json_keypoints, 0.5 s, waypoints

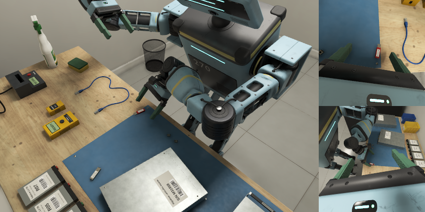R 418 -217 344, -1 82 -57, 95 18 24, 110. L 421 -90 47, 64 -14 -76, -20 -98 2, 110. Camera 844 447 765, -47 -51 -72, -73 69 0
{"right": {"points": [419.2, -315.4, 412.3, 355.6, -228.9, 328.0, 479.5, -205.1, 359.3]}, "left": {"points": [344.8, -72.6, 137.6, 408.5, -153.3, 47.8, 434.2, -25.9, 45.6]}}

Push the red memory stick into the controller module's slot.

{"right": {"points": [419.1, -315.3, 412.7, 355.6, -228.8, 328.3, 479.5, -204.9, 359.7]}, "left": {"points": [337.6, -81.2, 133.2, 406.8, -161.2, 47.0, 432.5, -33.7, 47.4]}}
